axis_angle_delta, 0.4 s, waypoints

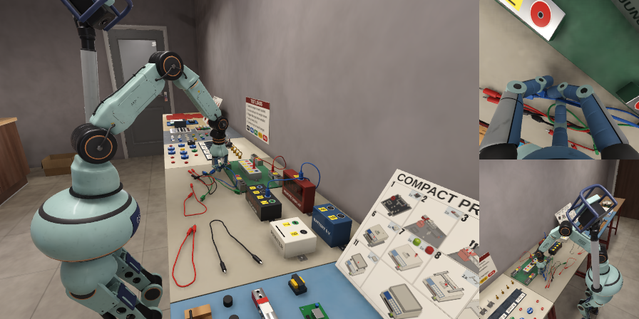R 448 259 31, -1 10 -99, 14 -99 -10, 6, tips 0 -19 146, -7 -8 132, 1 3 140. Base. Camera 236 -915 499, 25 91 -33, 96 -27 -1

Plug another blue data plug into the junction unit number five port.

position: 0.2 -0.5 -1.2; rotation: -0.14 -0.99 -0.06 0.1; gripper: 0.5; thumb: 0.0 0.0 0.0; index: 0.2 0.5 0.3; middle: 0.3 -0.5 -0.3
base: 0.0 0.0 0.0
